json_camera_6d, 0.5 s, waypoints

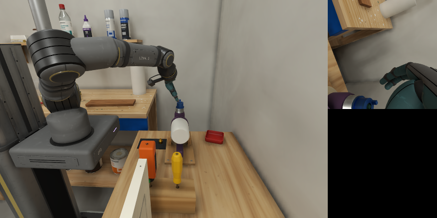R 51 -56 721, 41 83 38, -11 -38 92, 64, tips 13 1 104, 18 77 105, 3 78 105. Base. Camera 486, -2 -92 -38
{"arm": {"position": [0.051, -0.056, 0.721], "rotation": [-0.904, 0.422, 0.069, -0.106, -0.375, 0.921], "gripper": 0.064, "thumb": [0.013, 0.001, 0.104], "index": [0.018, 0.077, 0.105], "middle": [0.003, 0.078, 0.105]}, "base": [0.000, 0.000, 0.000]}

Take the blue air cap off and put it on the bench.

{"arm": {"position": [0.055, -0.055, 0.723], "rotation": [-0.897, 0.435, 0.075, -0.106, -0.376, 0.920], "gripper": 0.062, "thumb": [0.013, 0.004, 0.105], "index": [0.018, 0.074, 0.105], "middle": [0.004, 0.075, 0.105]}, "base": [0.000, 0.000, 0.000]}
